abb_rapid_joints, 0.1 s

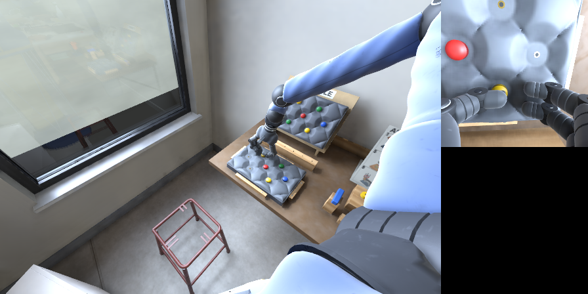R joints -57 122 21 109 -41 1 111, 661 -527 46, 12 5 -99, 92 36 13, 21, tips 0 -22 156, 15 22 160, -15 21 160. Torso joints 746. Base. Head -25 44. Camera 127 -42 765, 65 -30 -70, -42 -91 0
MoveAbsJ [-57.1,121.5,21.3,109.4,-40.8,0.8,110.9], vmax, fine, tool0;
g_MoveTo 21.0;
Set_thumb [0.0,-22.0,156.0];
Set_index [15.2,21.7,160.0];
Set_middle [-15.2,21.2,159.9];
Set_torso [746.5];
Set_base [0.0,0.0,0.0];
Set_head [-24.9,44.4];

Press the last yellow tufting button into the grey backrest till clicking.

MoveAbsJ [-57.0,122.0,21.3,108.9,-41.2,1.4,111.0], vmax, fine, tool0;
g_MoveTo 31.8;
Set_thumb [0.0,-29.5,161.0];
Set_index [15.2,25.7,160.0];
Set_middle [-15.2,26.2,159.9];
Set_base [0.2,0.0,0.0];
